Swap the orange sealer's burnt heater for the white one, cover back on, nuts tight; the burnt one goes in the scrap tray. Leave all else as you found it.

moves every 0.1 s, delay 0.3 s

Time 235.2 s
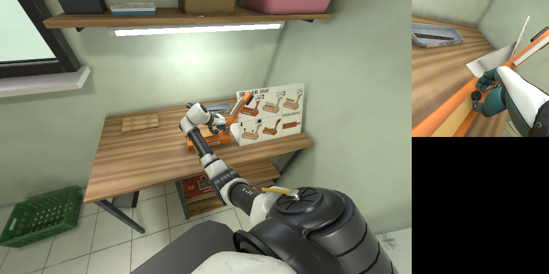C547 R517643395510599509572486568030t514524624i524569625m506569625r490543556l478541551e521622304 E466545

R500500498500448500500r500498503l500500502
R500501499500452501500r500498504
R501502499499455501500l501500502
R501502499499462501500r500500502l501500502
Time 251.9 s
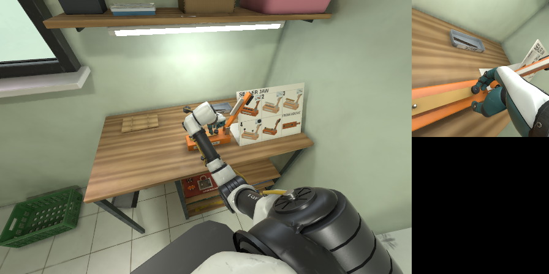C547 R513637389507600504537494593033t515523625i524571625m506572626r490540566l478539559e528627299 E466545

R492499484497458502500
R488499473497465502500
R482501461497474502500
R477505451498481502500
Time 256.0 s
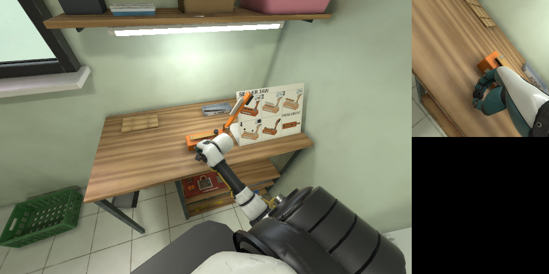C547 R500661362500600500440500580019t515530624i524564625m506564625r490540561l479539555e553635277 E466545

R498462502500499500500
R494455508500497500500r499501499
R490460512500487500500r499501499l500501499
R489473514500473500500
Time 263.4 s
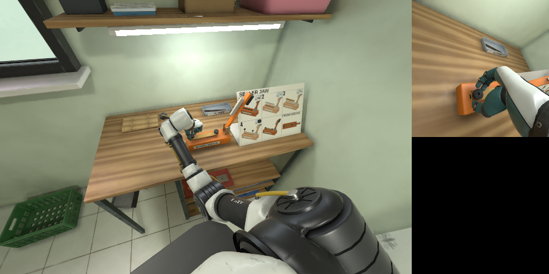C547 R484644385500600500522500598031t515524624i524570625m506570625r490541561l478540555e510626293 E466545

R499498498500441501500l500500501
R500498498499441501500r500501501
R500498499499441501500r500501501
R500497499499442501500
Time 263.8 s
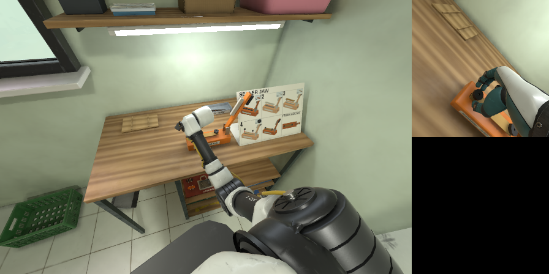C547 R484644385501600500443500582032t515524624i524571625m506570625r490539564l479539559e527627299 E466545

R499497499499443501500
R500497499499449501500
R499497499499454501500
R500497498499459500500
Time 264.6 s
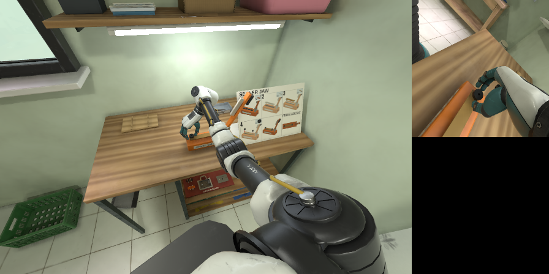C547 R484644385500600500414500449032t515524624i524571625m506570625r490540566l479539560e523602324 E466545

hold
R499498498500501500500t500504500i500497500m500496500
R499498498500502500500
Ri500497500m500496500
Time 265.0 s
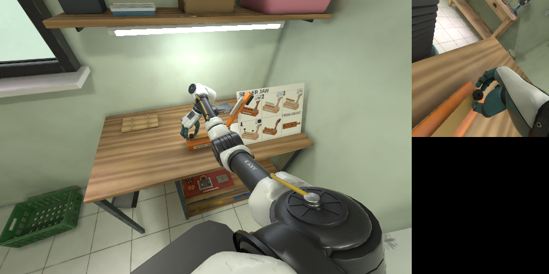C547 R484644385500600500419500441032t515524624i524571625m506570625r490540566l479539560e520599326 E466545

R500498499501502500500t500499500i500497500m500496500
R500497498501502500500t500498500i500497500
R500498498500505500500i500497500
R501498498500519499500t500503500i499501500
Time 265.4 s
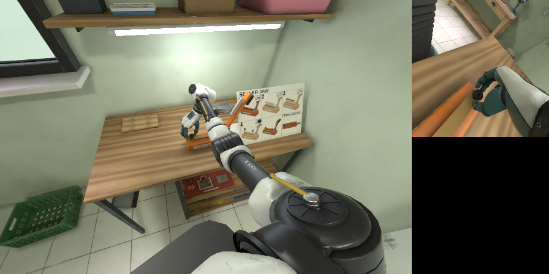C547 R484644385500600499418499443026t515526624i524568625m506566625r490540566l479539560e521599325 E466545

R501498499500534499500t501512498i499498500m500496499r500500498l500500498
R501499498500545500500t500505500m500500501r499500500l501500500
R500499498500552501500t501503499i500499500m500498499
R499499498500557501500t502510498i500496499m500493497r500500499l500500499
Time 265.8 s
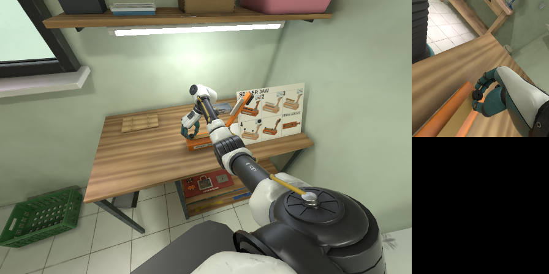C547 R484644385500600500412500453024t515525624i524565625m506564625r490540566l479539560e524603324 E466545

R499499498500559500500t503518495i499492498m499489495r500500497l500500497
R499499498501560500500t503518494i499492497m499488495
R499498499501559500500t503519494i499491497m499487495r500500497l501501497
R499498499501558500500t503519494r500500497
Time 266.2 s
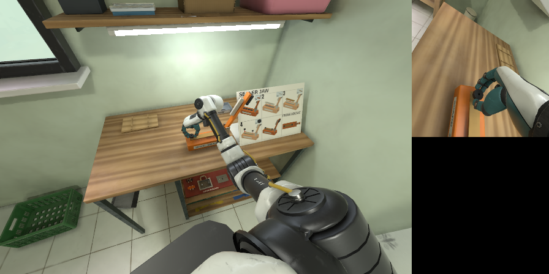C547 R484644385500600499402500521021t514529624i524565625m506564625r490540565l479539559e535618312 E466545

R499498499500558499500l501501498
R499499499500558499500i498491498r500501497l500500498
R499499499500560499500
R499498498500562498500r500501497l500500498
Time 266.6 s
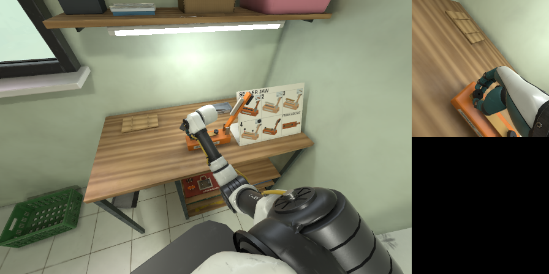C547 R484644385499600500449500586018t515530624i524563624m506563625r490540561l479540555e527627298 E466545

R499499498499562498500
R499499499499563498500t501517495i499492497m500490496r500501498l500501498
R499499499500561499500t501515496i499493498m500491497
R499498498500559499500t501514496i499494498r500501499
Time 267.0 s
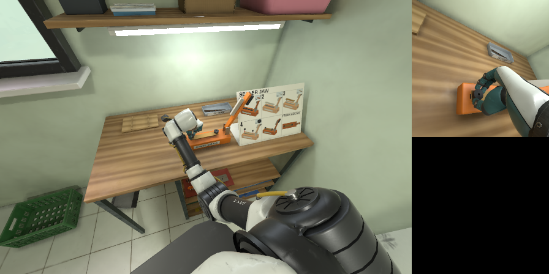C547 R484644385498600500530501595018t515530624i524563625m505562625r490541558l478540553e508625294 E466545

R500498498499542499500i499495499m500492497r500501499l500501499
R500498498499521499500t502513497r500502499
Rt502512497i499495499
Rt502511497i499496499m500493497
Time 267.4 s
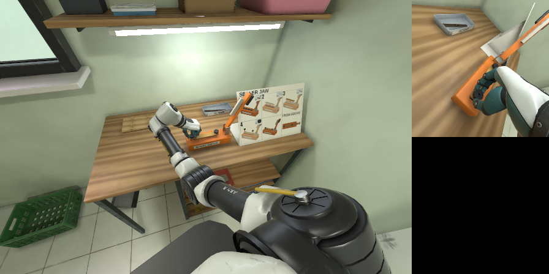C547 R484644385499600501591501541019t514529624i524563625m506563625r490542556l478541551e497612304 E466545

Rt501508498i499497499m500494498
Rt500504499i500499499m500498499
R499498498500498500500t499500500i501500500m500501500
R499498498500483500500t500498500i500502500m500503500
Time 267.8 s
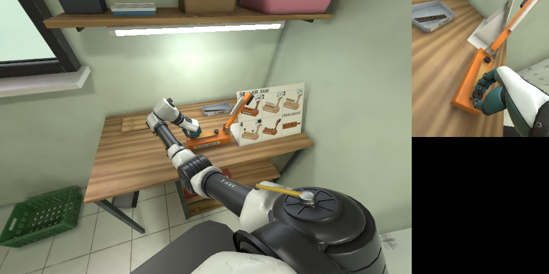C547 R484644385500600501597500523019t515529624i524563625m506563625r490543556l478542551e495607307 E466545

R499499499500463500500t500496500i500504500m500504500
R500499498500447500500t500494500i499506500m500507500r500498503l500499501
R500498498500440500500t500496500i500505500m500506500r500499503l501497503
R501498499501437500500i500503500m500503500r500498506l501498506
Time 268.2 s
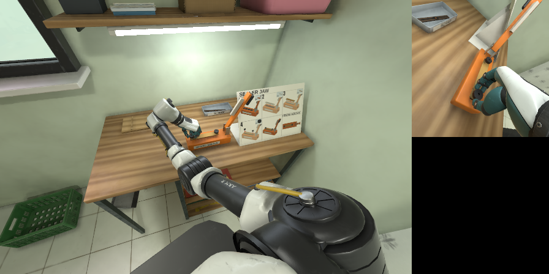C547 R484644385500600500595500531022t515528624i524565625m506565626r490543556l478542551e495609305 E466545

R501498500501437500500r500499503l501499503
R500498499501438500500m501499500r500497504l500500502
R499498499501440500500r500498503l500500502
R499498499500442500500r500499503
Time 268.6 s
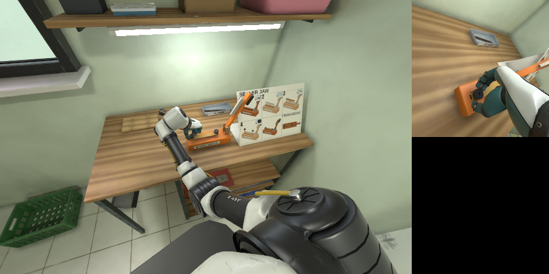C547 R484644385499600499544501590033t515523624i524571625m506571626r490542559l478540554e505623295 E466545

R500498499500442500500
R500498499499442501500r500500502l500500502
R500498499499440501500r500500502
R500498499499441501500r500501501
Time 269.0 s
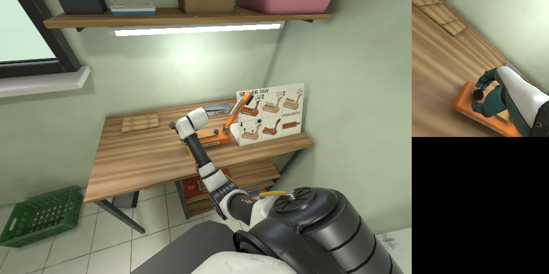C547 R484644385501600500462500592033t515522624i524571625m507570626r490539564l478540557e522628296 E466545

R500498499499442501500l501500501
R500497499499443501500
R500496499499448501500
R500497498499453501500
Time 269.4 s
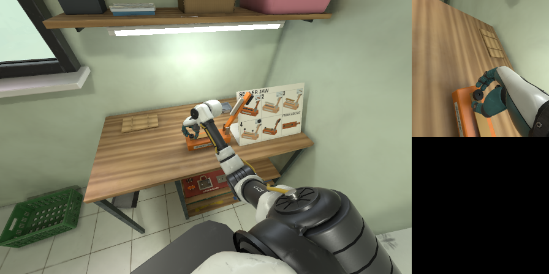C547 R484645385501600501406501534033t515522624i524571625m507570626r490540566l478540559e535620309 E466545

R500498498499460500500
R500497498500474500500
hold
hold
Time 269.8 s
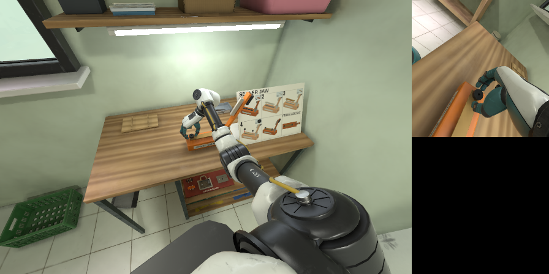C547 R484645385500600500407500463033t515522624i524571625m507570626r491540566l479540559e526606322 E466545

hold
hold
hold
R499498498500501500500t500505500i500496500m500494500
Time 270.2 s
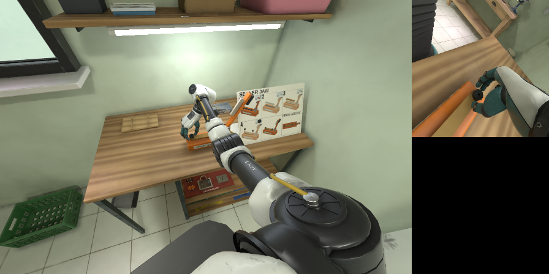C547 R484644385500600500418500442033t515522624i524571625m507570626r491540566l479540559e521600325 E466545

hold
R500498498500502500500t500505500i500496500m500494500
Rt500499500i500496500
R500498498500502500500t500502499i499500500m500499499
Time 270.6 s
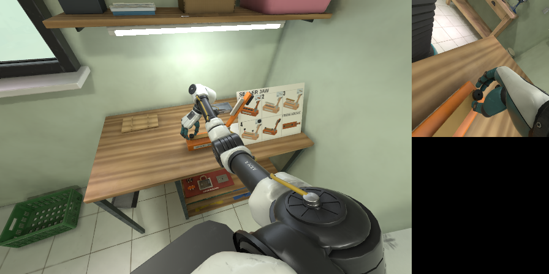C547 R484644385500600500418500443028t515525624i524569625m507568626r491540566l479540559e521600325 E466545

R500497499500504500500t501509498i499498499m499496498r500500498l500500499
R500498499500518500500t501510498i500498499r500500497l500500497
R500498499500534500500
R500498497500547500500t501510498i500497500m500495499r500500497
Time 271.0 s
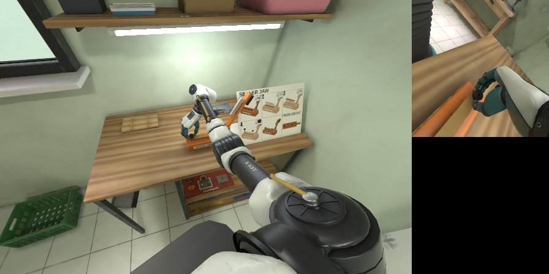C547 R484644385500600500416500445024t515526624i523566625m507564625r491540566l479540559e521601325 E466545

R500498497500554500500t502511497i499496499m500494498r499500497l501500498
R499498497500557500500t503513496i499494498m500493497l501501498
R499499497500559500500t504515495i499493498m500491496r500500497l500501498
R498499498501559500500t504518495i499492498m500490496l500500498
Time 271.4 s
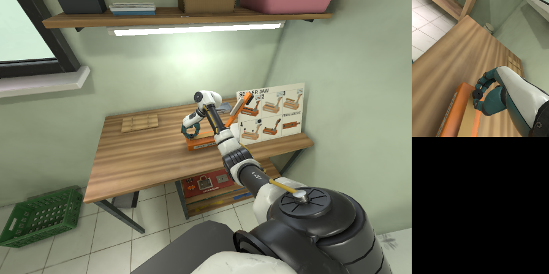C547 R484644385500600500400500492020t513529624i524565625m506563625r491540562l479540556e531611318 E466545

R498498498501558500500t504518494r500501497l500500498
R498498498501558500500l500501498
R499498498500559500500l500501498
R499498498500559499500
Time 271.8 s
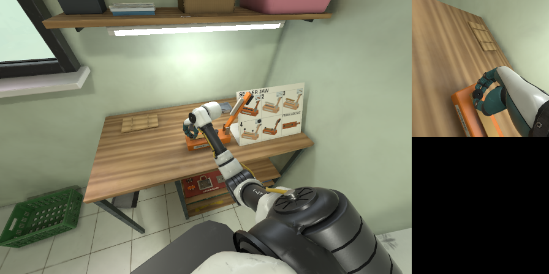C547 R484644385500600500426500567019t513529624i524564624m506563625r490540559l479540554e533624304 E466545

R498498499500560499500r500501499l500501499
R498498499500562498500
R498498499500563498500
R498498499500564499500t504518495r499501499
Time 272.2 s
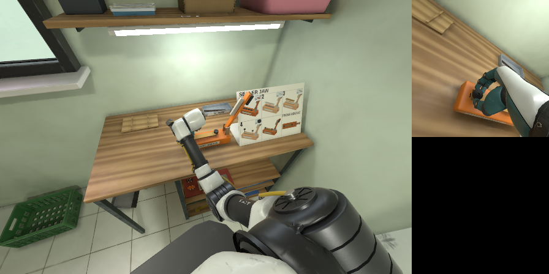C547 R484644385499600500499500600019t514530623i524564625m506563625r490541557l478541552e517628294 E466545

R499498499500561499500
R499498499500557499500
R499498499499538499500
hold
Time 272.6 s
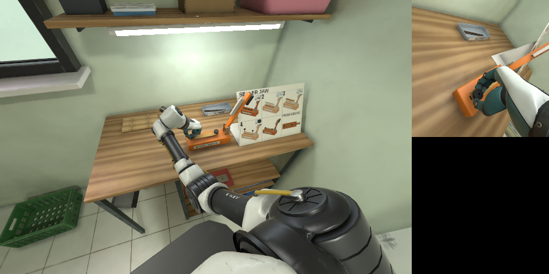C547 R484645385499600500576501564019t514529624i524564625m506563625r490542556l478542551e501619298 E466545

hold
R500498499500500500500
Rt505518494i498492497r500501500
Rt504512497i499495499m500494498
